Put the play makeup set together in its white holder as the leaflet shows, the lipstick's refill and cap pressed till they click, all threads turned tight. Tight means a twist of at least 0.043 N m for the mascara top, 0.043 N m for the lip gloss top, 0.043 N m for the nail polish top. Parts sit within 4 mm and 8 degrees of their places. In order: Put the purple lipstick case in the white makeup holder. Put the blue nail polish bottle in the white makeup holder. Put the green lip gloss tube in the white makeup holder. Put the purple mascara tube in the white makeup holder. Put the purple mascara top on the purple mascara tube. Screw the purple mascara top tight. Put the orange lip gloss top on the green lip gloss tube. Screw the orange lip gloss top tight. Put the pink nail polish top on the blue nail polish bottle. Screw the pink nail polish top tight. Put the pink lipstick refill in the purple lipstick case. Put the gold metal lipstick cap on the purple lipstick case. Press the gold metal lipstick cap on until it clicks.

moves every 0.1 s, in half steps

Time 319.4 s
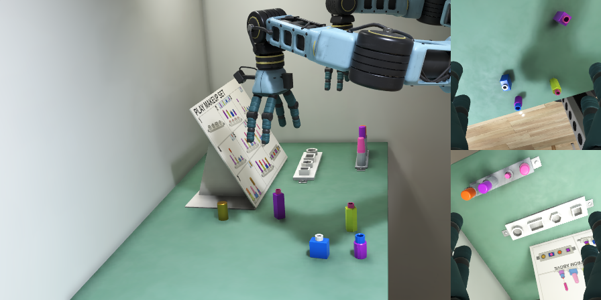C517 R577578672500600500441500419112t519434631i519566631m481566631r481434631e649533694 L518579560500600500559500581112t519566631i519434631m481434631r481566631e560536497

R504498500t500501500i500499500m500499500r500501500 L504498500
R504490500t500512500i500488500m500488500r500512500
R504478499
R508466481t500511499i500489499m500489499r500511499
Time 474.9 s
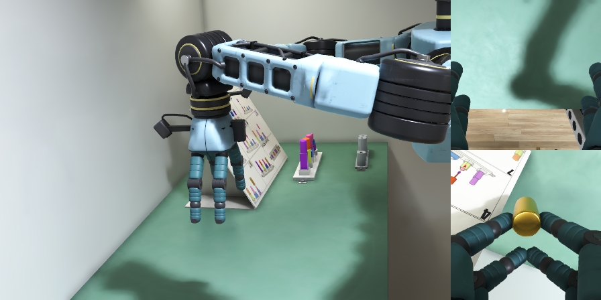C517 R487591597499600501523501403019t518483631i519518631m481507627r481494627e555553627 L488579464500600500526500597112t519566631i519434631m481434631r481566631e551536421

R576446616498504498500e566476599
R581472625500506498500e580486601
R585492629e589496596
R587504630500504498500e596500588
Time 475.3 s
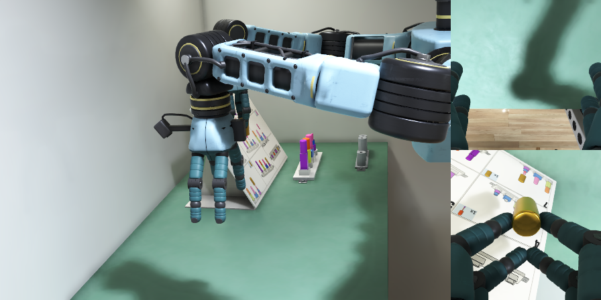C517 R499586617499600501520501402019t518483631i519518631m481507627r481494627e567551643 L488579464500600500526500597112t519566631i519434631m481434631r481566631e551536421

R587510632500504498500
R587512632500504498500
R587512632500504498500
R587512632500504498500
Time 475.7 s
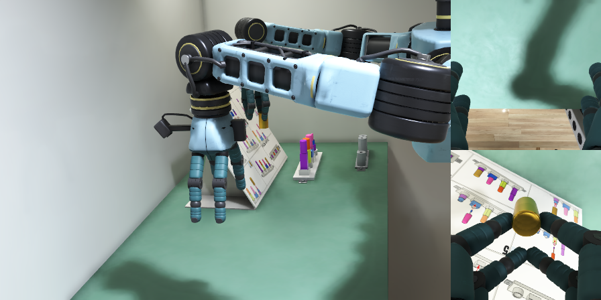C517 R512588637499600500518501402019t518483631i519518631m481507627r481494627e583551655 L488579464500600500526500597112t519566631i519434631m481434631r481566631e551536421

R587512632500504498500
R587510630500504498500
R587510630500504498500
R585510629500504500500
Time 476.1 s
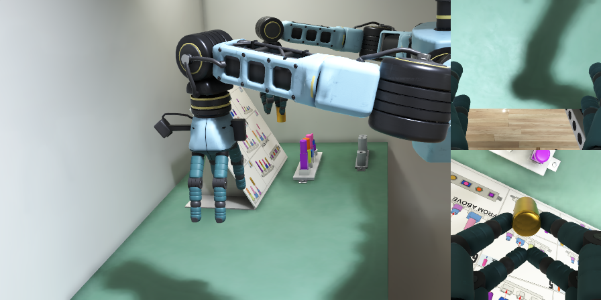C517 R526590658499600500516500401019t518483631i519518631m481507627r481494627e599551661 L489579464500600500526500597112t519566631i519434631m481434631r481566631e551536421

R585512629500506500500
R585514629
R585518627502504498500
R581530625502504500500
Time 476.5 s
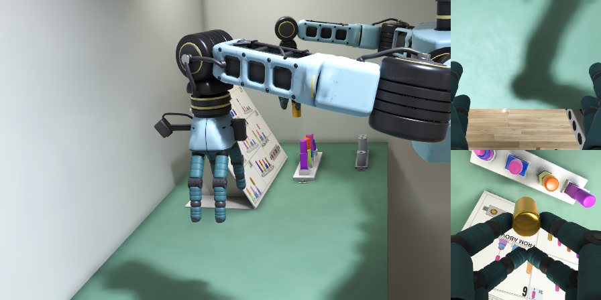C517 R539592678499600500514500401019t518483631i519518631m481507627r481494627e612550663 L489578464500600500526500597112t519566631i519434631m481434631r481566631e551536421

R578544618502504500500
R564564599502504500500
R551576575
R533572546
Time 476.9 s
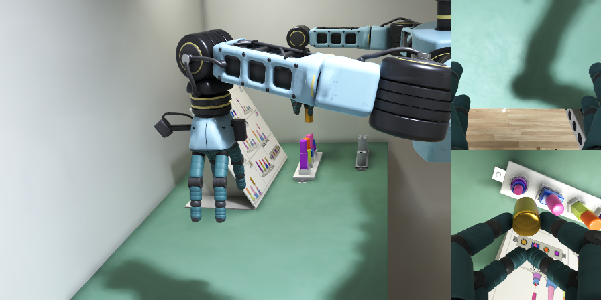C517 R549603693499600500512500401019t518483631i519518631m481507627r481494627e619550662 L489578464500600500526500597112t519566631i519434631m481434631r481566631e551536421

R517560522502502500500
R509536509
hold
hold
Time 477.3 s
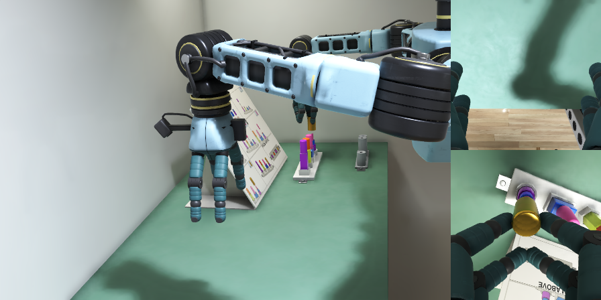C517 R551609696499600500511500401019t518483631i519518631m481507627r481494627e620550662 L489579464500600500526500597112t519566631i519434631m481434631r481566631e551536421

R502502498
hold
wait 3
R500498498
R500498496
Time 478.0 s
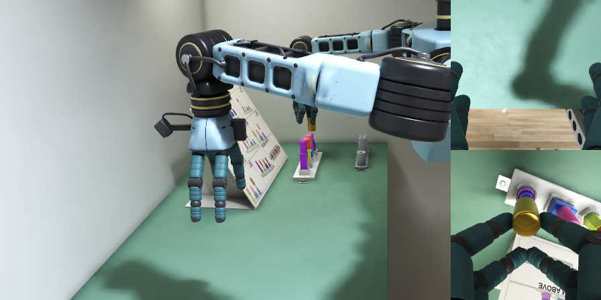C517 R551609695499600500511500401019t518483631i519518631m481507627r481494627e620550662 L489578464500600500526500597112t519566631i519434631m481434631r481566631e551536421

hold
hold
hold
R500504500498500500500
R498510502496500500500
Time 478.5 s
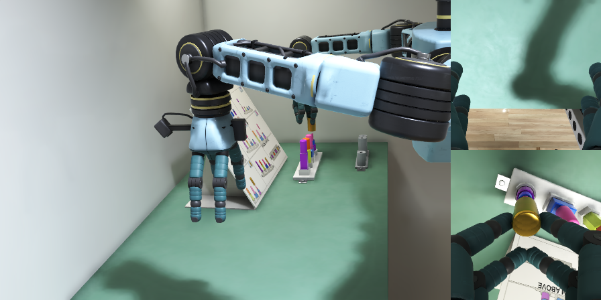C517 R550609695499600500511500401019t518483631i519518631m481507627r481494627e620551662 L489578464500600500526500597112t519566631i519434631m481434631r481566631e551536421

R498516502
R500518500
R500524500
R502530498
